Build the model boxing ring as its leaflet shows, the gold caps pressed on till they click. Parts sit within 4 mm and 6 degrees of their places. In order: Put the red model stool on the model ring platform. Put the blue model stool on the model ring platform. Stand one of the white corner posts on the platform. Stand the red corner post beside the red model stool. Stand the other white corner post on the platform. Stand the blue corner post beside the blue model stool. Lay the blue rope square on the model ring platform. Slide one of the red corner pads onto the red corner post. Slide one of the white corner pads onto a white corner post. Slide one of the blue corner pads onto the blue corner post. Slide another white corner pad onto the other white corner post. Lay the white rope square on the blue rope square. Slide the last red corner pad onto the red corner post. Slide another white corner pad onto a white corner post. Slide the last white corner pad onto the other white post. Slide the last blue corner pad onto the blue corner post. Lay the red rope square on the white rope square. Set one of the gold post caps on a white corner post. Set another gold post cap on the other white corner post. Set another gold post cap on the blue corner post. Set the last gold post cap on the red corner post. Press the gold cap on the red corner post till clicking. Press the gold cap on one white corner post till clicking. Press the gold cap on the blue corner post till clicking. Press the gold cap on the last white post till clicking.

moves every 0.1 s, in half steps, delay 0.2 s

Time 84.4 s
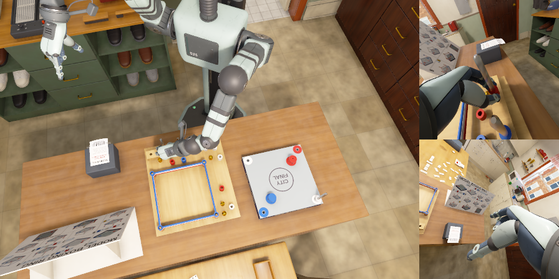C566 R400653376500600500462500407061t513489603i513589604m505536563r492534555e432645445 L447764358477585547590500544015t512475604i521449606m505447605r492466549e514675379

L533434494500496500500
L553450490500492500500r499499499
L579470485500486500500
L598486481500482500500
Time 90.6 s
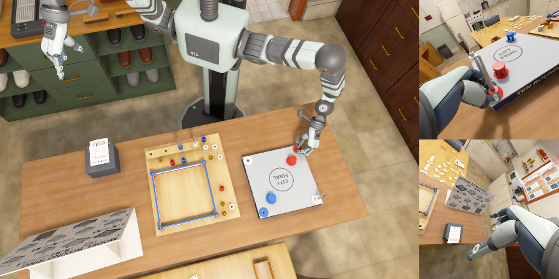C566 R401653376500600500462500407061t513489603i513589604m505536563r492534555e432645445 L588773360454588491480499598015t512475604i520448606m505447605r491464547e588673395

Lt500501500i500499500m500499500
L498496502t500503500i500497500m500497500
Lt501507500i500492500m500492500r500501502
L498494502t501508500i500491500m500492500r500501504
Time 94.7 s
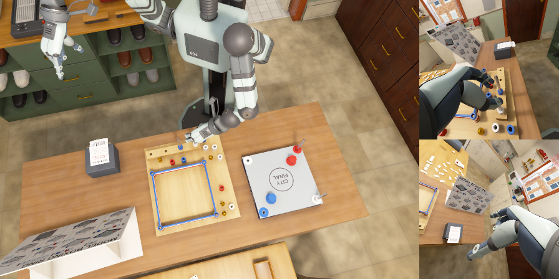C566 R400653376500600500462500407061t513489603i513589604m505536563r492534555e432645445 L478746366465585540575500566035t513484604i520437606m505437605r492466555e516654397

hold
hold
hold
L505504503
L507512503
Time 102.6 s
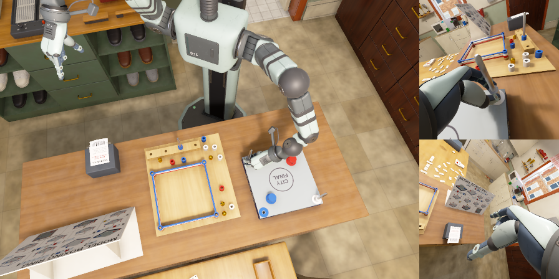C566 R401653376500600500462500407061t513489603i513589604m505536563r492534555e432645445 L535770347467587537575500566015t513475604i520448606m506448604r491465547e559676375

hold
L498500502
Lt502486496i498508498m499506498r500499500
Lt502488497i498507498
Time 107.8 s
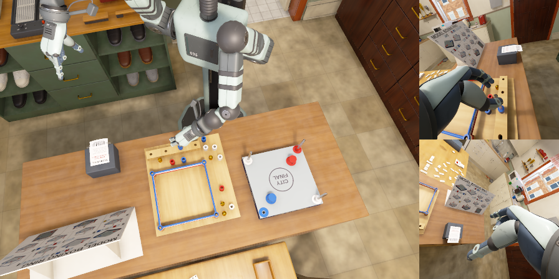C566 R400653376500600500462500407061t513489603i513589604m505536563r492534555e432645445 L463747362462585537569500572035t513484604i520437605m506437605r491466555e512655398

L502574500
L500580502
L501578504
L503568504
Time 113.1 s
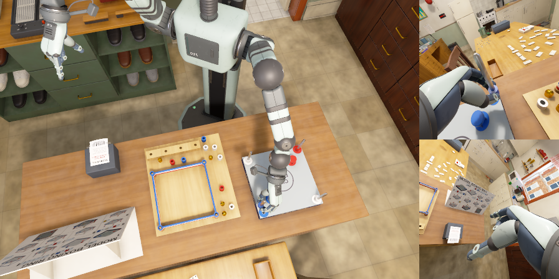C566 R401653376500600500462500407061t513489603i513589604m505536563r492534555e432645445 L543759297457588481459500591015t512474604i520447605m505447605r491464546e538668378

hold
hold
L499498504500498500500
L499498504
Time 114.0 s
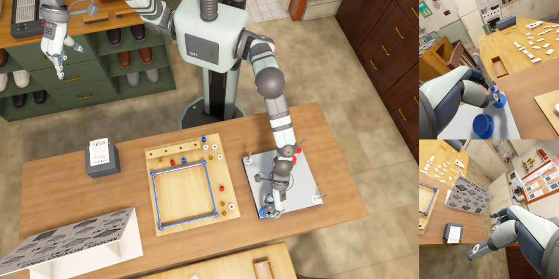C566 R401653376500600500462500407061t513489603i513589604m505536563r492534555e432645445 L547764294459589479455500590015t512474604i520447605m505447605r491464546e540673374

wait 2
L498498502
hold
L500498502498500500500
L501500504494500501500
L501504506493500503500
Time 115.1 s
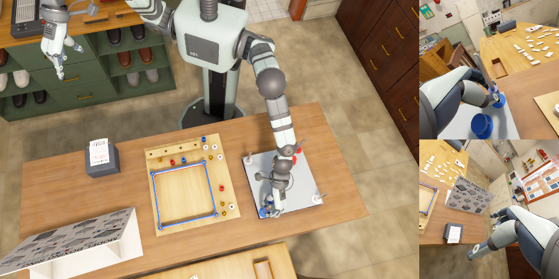C566 R401653376500600500462500407061t513489603i513589604m505536563r492534555e432645445 L547765295457587475455504589015t512474604i520447605m505447605r491464546e541674374

L498512502
L498510502
hold
hold
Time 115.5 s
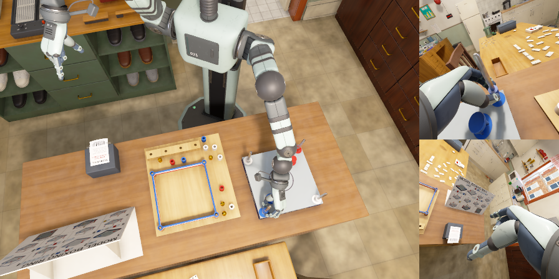C566 R400653376500600500462500407061t513489603i513589604m505536563r492534555e432645445 L547767295457587475455504589015t512474604i520447605m505447605r491464546e541676373

hold
hold
L498514502
L498528502
L501528504
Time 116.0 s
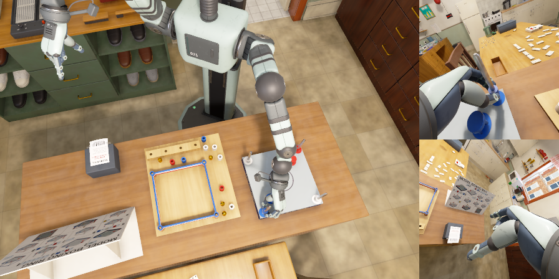C566 R401653376500600500462500407061t513489603i513589604m505536563r492534555e432645445 L547768295457587475455504589015t512474604i520447605m505447605r491464546e541677372

L501514504498500500500
L501504504
L499500504
hold
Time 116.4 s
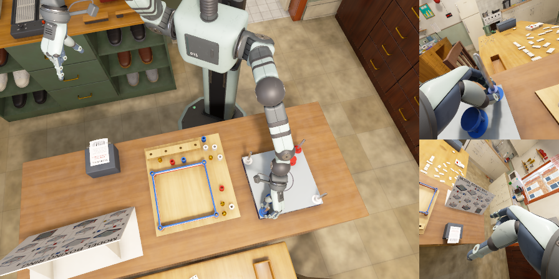C566 R401653375500600500462500407061t513489603i513589604m505536563r492534555e432645445 L547773294457587474455504589015t512474604i520447605m505447605r491464546e541680371

hold
Rt500501500i500499500 L498498502t501491498i499505499m500505498
Rt500505501i500496501 Lt500497499i500502499m500502499
Rt500508501i500493501 Lt500501500i500499500m500499500
Rt500510501i500490501
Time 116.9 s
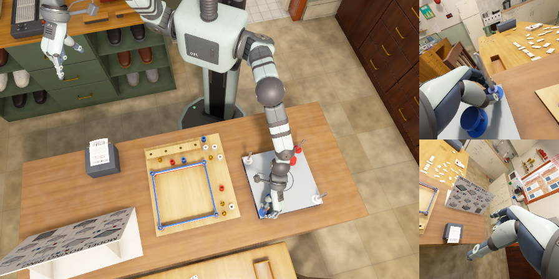C566 R400653376500600500462500407060t513490603i513589604m505536563r492534555e432645445 L547773295457586474456505589015t512474604i520447605m505447605r491464546e541680371

Rt500511500i500489500 L500496502i500499500m500499500
Rt500511500i500489500 Lt500501500i500499500m500499500
Rt500511500i500489500 Lt500503500i500497500m500497500
R498502502t500511500i500489500 L498494502t500507500i500494500m500493500r500501502
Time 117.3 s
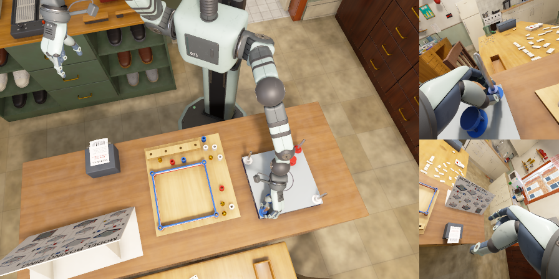C566 R400653376500600500462500407044t513500605i513578605m505536563r492534555e432645445 L547773295457586474456504589018t512476604i520445605m505445605r491464546e541680371

R495510497t500506500i500494500e490500500 L498484502t500507500i500494500r500501504
R492520489500500498500t500503500i500495500e482500503 L498470502r500501504
R485540474497502496500t500502500i500497500e468504504 L499446504r500501505
R480560459497502494500t500503500e452510503 L499422504r500501504
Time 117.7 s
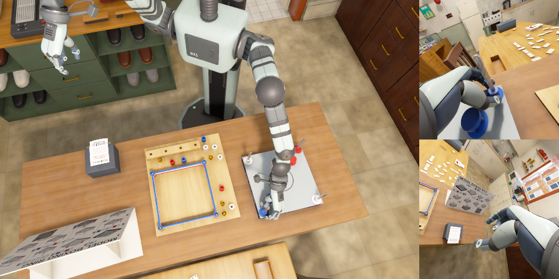C566 R400654374500600500462500407026t513513604i513565605m505536563r492534555e431645446 L547771294457586474455504589030t512482604i520439605m505439605r491465549e541678372

R478576447497502493500t500501500i499500500e442518497 L496402503r500501504
R479586441495502493500t500509499i500491499m500500499r500500499 L494396501r500501503
R485592440494504491500t500501500i500499500m500501500r500500501 L486406503502498500500
R489594443494504489500t500505500i500496500r500500501 L474422503502494500500
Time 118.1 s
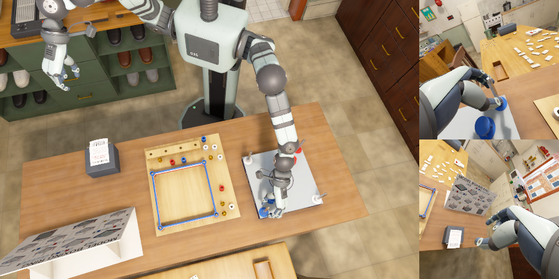C566 R397665366504600499461501408022t513514604i513563605m505536563r492534555e423646446 L547758295457586474455505589033t512483604i520438605m505438605r491466553e541669377

R494598446493504487500t500498500i500504500r500500501 L454444505504488497500
R499600449493506487500 L438466506503482495500
R504600455491506487500 L428492508505478493500
R510602457491506485500m500499500 L426518508507474495500e408520509
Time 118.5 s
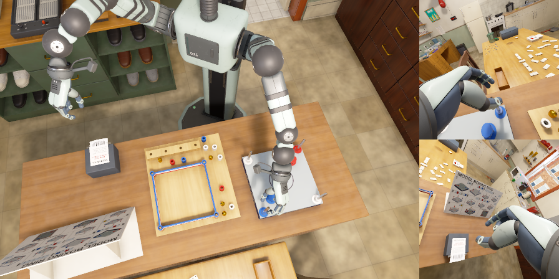C566 R395687352512599495458500409018t513518604i513560605m505537562r492534556e408656442 L540741295460587473450503587033t512483604i520438605m505438605r491466555e531659386

R520602464491504485500 L424542506509468494500e407538501
R527602468491504485500 L420558505509466492500
R534602473491506485500 L416566506509464494500
R538602476493506487500 L416566506509466494500
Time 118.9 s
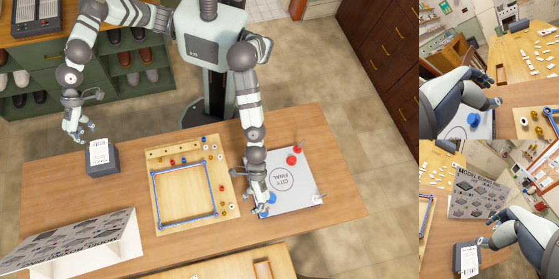C566 R398709343522597489455500411020t513517604i513562605m505536563r492534556e398666439 L525746296470591471433502575033t512483604i520438605m505438605r491466555e513665387

R547600481493506487500 L422562507507470495500e458566482
R552600486491504487500 L432554505506476497500e477560476
R558596493491504487500e482558479 L454538505504484499500e486548480
R561594499494504489500e487558476 L472524505502492500500
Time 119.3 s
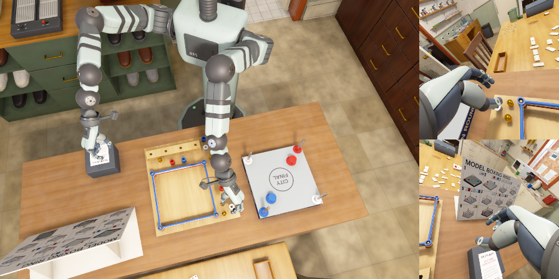C566 R405728338530594484451500413020t513517604i513563605m505536563r492534556e394674436 L509758296479593470420501559033t512483604i520438605m505438605r491466555e503674386

R564592502494504491500 L489510504
R566588504495504493500
R566582506495502493500
R560570507497502494500
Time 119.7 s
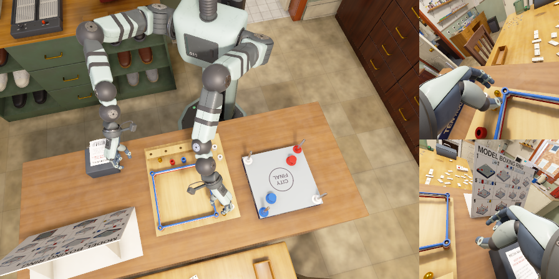C566 R417748336537590478449500414020t513517604i513563605m505536563r492534556e391685432 L502764297482594471415500553033t512483604i520438605m505438605r491466555e501681384

R542548508497502496500
R528528507
R513512506
R505502503
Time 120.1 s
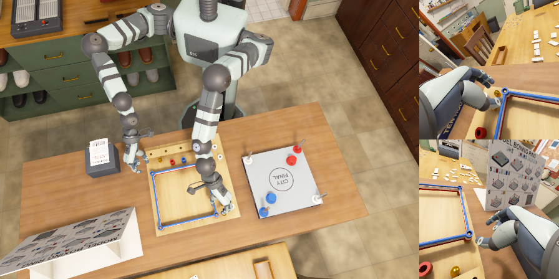C566 R430764337540588475447500415020t513517604i513563605m505536563r492534556e393693427 L502764297482594471415500553033t512483604i520438605m505438605r491466555e501681384

hold
hold
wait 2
R503496504 L504500501
hold
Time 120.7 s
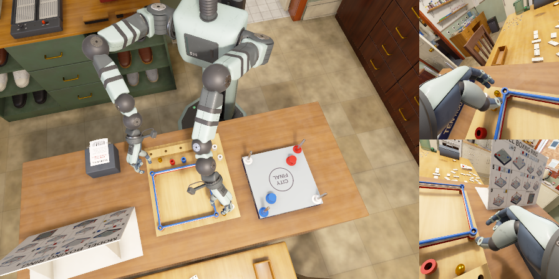C566 R430765337540588475447500415020t513517604i513563605m505536563r492534556e393693427 L502764297482594471415500553033t512483604i520438605m505438605r491466555e501681384

L504498501
R500498502 L502498502
hold
R500500500 L500500502
R505508493 L499508494
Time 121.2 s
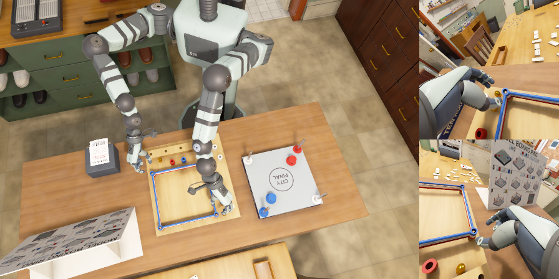C566 R431764337540588475447500415020t513517604i513563605m505536563r492534556e393693427 L503764297482594471415500553033t512483604i520438605m505438605r491466555e501681384

R508518486 L497518484
R510520488 L499520486
R509518492 L499518492
R511522496 L497520494500500502500
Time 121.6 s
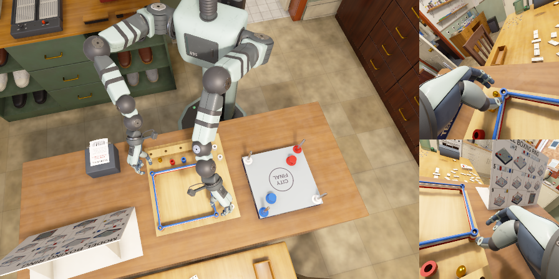C566 R431766336540588475447500415020t513517604i513563605m505536563r492534556e394695425 L502766295482594471415500553033t512483604i520438605m505438605r491466555e501684382

R514526497 L497526494
R513524495 L497524494500500500500
R509518496 L497516496
R506508499
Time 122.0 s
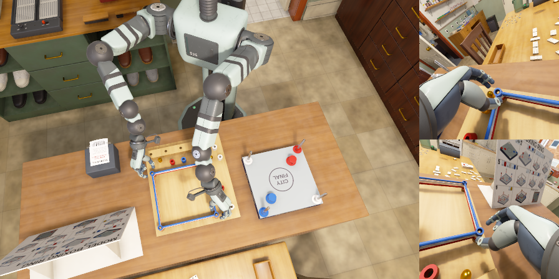C566 R433771334540588475447500415020t513517604i513563605m505536563r492534556e397698422 L501771293481594471415499553033t512483604i520438605m505438605r491466555e502688380

L500500502
hold
hold
Rt500501500 Lt500499500i500501500m500501500
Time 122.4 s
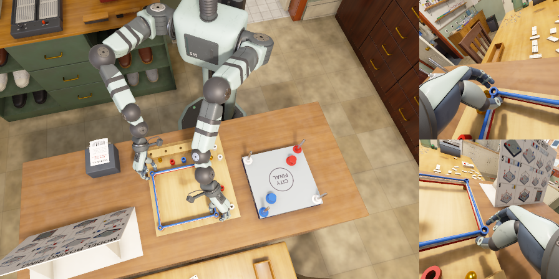C566 R435774333540588475447500415020t513517604i513563605m505536563r492534556e398699421 L501774292482594471415500553033t512483604i520438605m505438605r491466555e501691379

Rt500505500i500496500 Lt500495500i500505500m500505500
Rt500508500i500493500 L503498504t500492500i500508500m500508500
Rt500511500i500490500 Lt500489500i500510500m500510500
Rt500509500i500490500 Lt500499500i500501500m500501500
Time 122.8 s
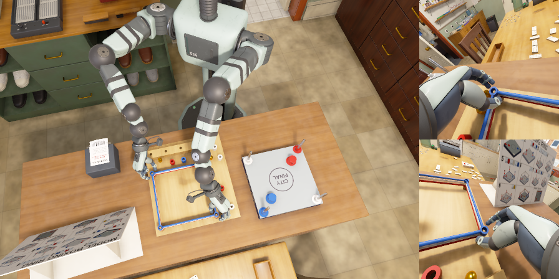C566 R435774333540588475447500415017t513519604i513561605m505536562r492534556e398699421 L501774292482594471415500553028t512481604i520441605m505440605r491466555e501691379

Rt500501500i500498500r500500499 Lt501495499i500502499m500502499r500500499
Rt501505498i501496498m500500498r500500497 Lt500502500i500502500m500502500r500500501
Ri501496498m500500497 Li500504500m500504500
Rt501508498i501493498 Lr500500501
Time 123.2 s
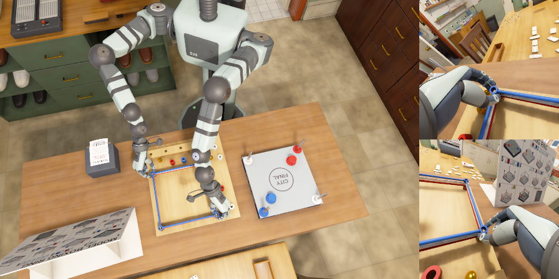C566 R435774333540588475447500415007t513525604i513554605m505536562r492534555e398699421 L501774292482594471415500553016t513475604i520446605m505446605r491466555e501691379

Rt500507499m500500497r500500498 Lt500499500i500500499m500499500
Rm500500497r500500498 Lt501494499i499501499m500501499r500500498
Rr500500498 Lt501491498i499502499m500502499r500500497
Rt501507498m500500497r500500498 Lt501495499i500502500m500501499
R500488502r500500498 L500488502i500503499m500502499r500500498
R502476502i501493499m500500497r500500498 L502476502r500500498
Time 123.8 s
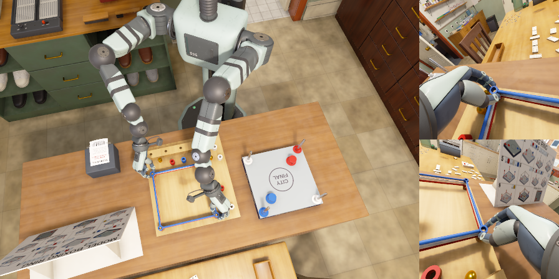C566 R434774333540588475447500415005t513527604i513553605m505536558r492534552e398699421 L501774292482594471415500553014t513474604i520447605m505448605r491466554e501691379

R513458502 L513458502r500500498
R527444501r500501498e511478496 L527444501t500496499m500502500r500500498
R547436499t501507498i501492498m500501499 L547436499
R565434498 L562434496
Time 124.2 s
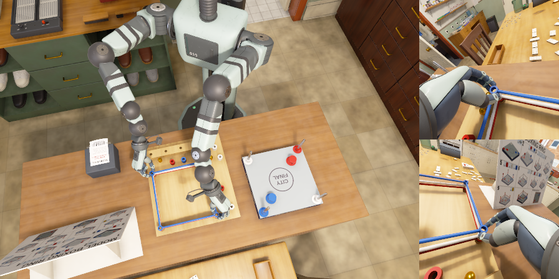C566 R435769333540588475447500415005t513527604i513553605m505536554r492534549e398696422 L501769292482594471415500553013t513474604i520448605m505448604r491466552e502688380

R575432496500500500500 L570434495r500499499
R572434494500502500500t501508498i501492497m500501499r500501499 L568436495i499504500
R564440496 L560440497500502500500t501496499m500503499r500499498
R555450498 L553448498t501495499i499504499
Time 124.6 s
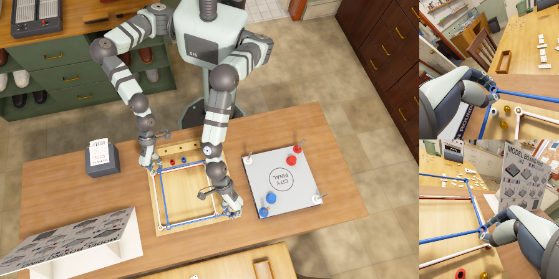C566 R448754332540588475447500415005t512528604i513552605m505537553r492535548e407687419 L515754291482594471415500553013t512473604i520447605m505448605r491466550e510674382

R538462499 L536462499i499505498m500504498r500499498
R525476501 L521476502
L509488502t501494499
R502496502 Lm500503499r500499499
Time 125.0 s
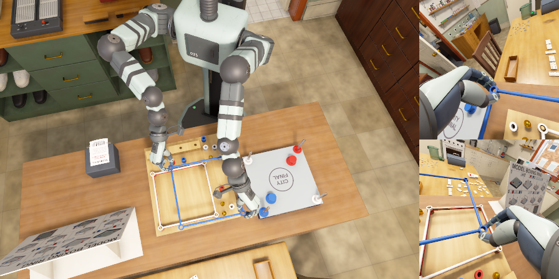C566 R458745332539588475446500416005t512528604i513552605m505538553r492536547e413682417 L525745290481594471416500554013t512473604i520448605m505448605r491465548e515669383

hold
hold
hold
B497505500
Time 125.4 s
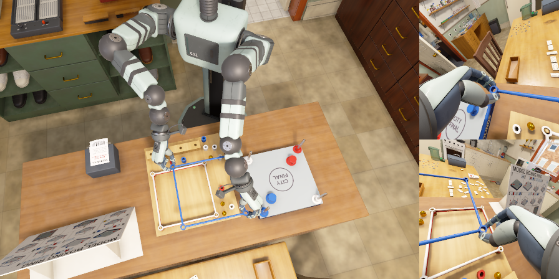C566 R459744332540588475446500416005t512528604i513552605m505538553r492536547e414682417 L526744290482594471416500554013t512473604i520447605m505448605r491464547e515668383

B490514500
B483524500
Rt503508498i501493498r500501500 B477533500
B471541501
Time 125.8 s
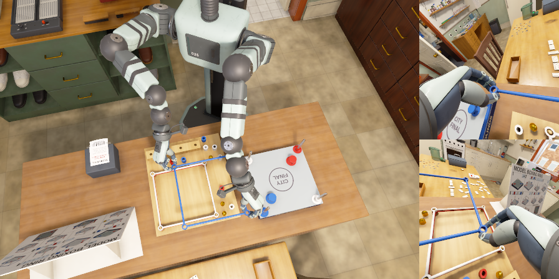C566 R462745332540588475446500416005t512528604i513552605m505538553r492536547e416682417 L528744290482594471416500554013t512473604i520447605m505448605r491464547e518668384

B466548501
R504500501 B464552500
B462555500
B461555500
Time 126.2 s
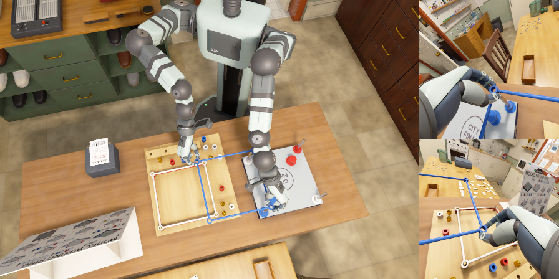C566 R485744338540588475447500415005t512528604i513552605m505538553r492537547e436682422 L551744296482594471415500553013t512473604i520447605m505448605r491464547e538668388

B462554501
B465551501
B468546500
B472539500
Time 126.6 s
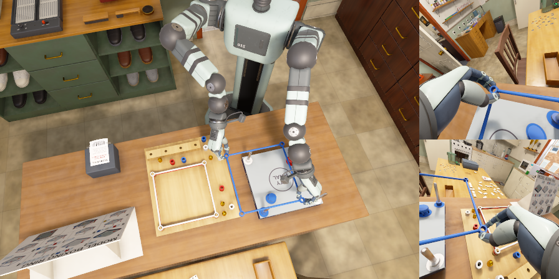C566 R516744344539588475447500415005t512528604i513552605m505538553r492537547e470682429 L582744303481594471415500553013t512473604i520447605m505448605r491464547e572668396

B478532500
B485523500
B491513500
hold
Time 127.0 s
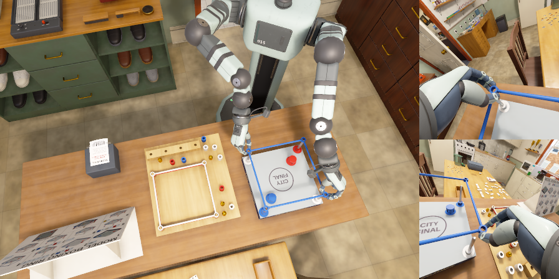C566 R533744348539588475447499415005t512528604i513552605m505538553r492537547e486682433 L599744306481594471415500553013t512473604i520447605m505448605r491464547e588669399

hold
hold
hold
hold
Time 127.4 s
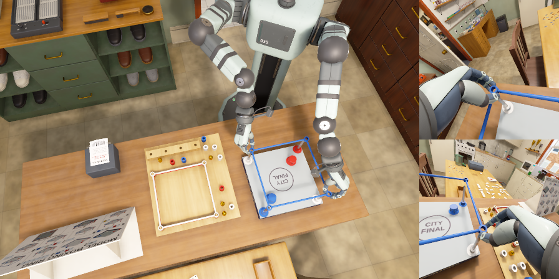C566 R533745348540588475447500416005t512528604i513552605m505538553r492537547e487682433 L599744306482594471415500553013t512473604i520447605m505448605r491464547e589669400

hold
hold
hold
hold
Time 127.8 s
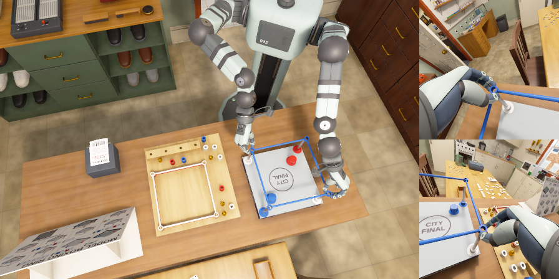C566 R534744348540588475447500415005t512528604i513552605m505538553r492537547e487682433 L600744307482594471415500553013t512473604i520447605m505448605r491464547e589668400

R499506504 L499502506
R500512508502500498500 L500506508502500498500
R500514510 L500508510
R498514509502500498500 L498510511502500498500
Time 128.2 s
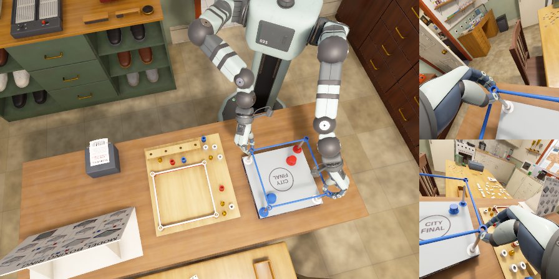C566 R533745348540588475447500415005t513528604i513552605m505538553r492537547e488682433 L600745307482594471415500553013t512473604i520447605m505448605r491464547e590668400

R497514505 L498512509
R499514504 L499514504
R500516502 L500518502
R500522502 L501522504
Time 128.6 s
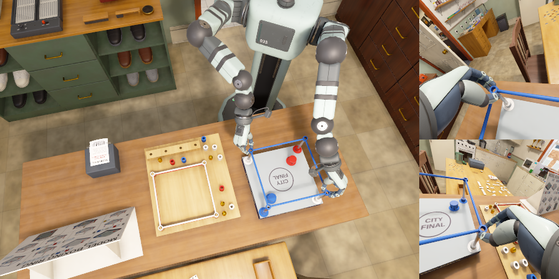C566 R533749349541588476447502415005t513528604i513552605m505538553r492537547e486684433 L600747308483595472415500553013t512473604i520447605m505448605r491464547e589669400

R500534502 L501534504
R501546504 L499546504
R501554504 L499554504
R500556502 L500554502
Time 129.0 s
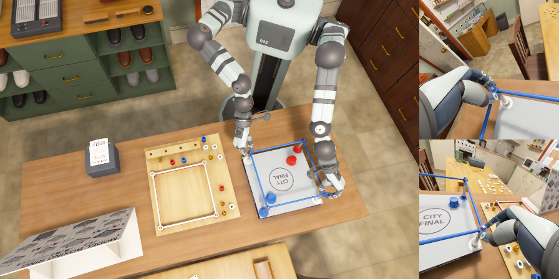C566 R533756349541588476447502415005t513528604i513552605m505538553r492537547e486688432 L600755308483595473415500553013t512473604i520447605m505448605r491464547e588673397

R500556502 L500554502
R500552502 L499550504
R501536504 L499534504
R501518504 L499518504
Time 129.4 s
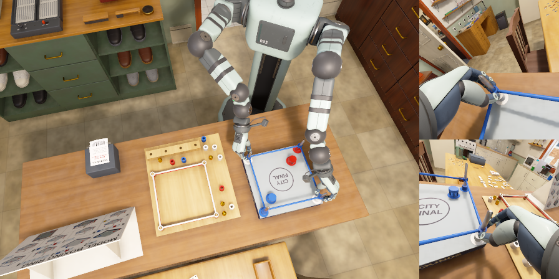C566 R533767349541588476447502415005t513528604i513552605m505538553r492537547e486693430 L600766308483595473415500553013t512473604i520447605m505448605r491464547e588679394

hold
L499500504
R498500502
hold
